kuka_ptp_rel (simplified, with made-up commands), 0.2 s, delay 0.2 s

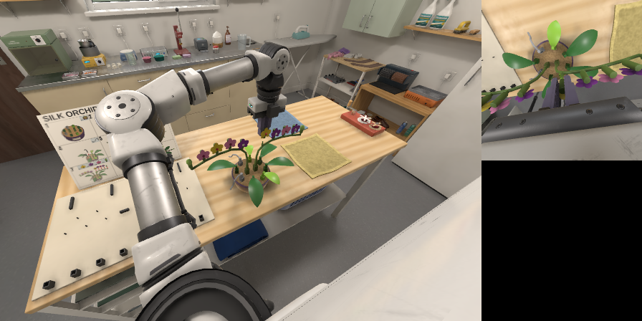R joints -9 110 85 90 70 96 -83, 654 -328 238, -1 3 -100, 0 -100 -3, 12. Torso joints 662. Base. Camera 242 -36 605, 62 -31 -72, -45 -89 0

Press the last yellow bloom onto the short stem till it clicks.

PTP_REL {A1 0.07, A2 -0.19, A3 0.20, A4 -0.05, A5 0.01, A6 -0.03, A7 0.03}
GRIP(0.0)
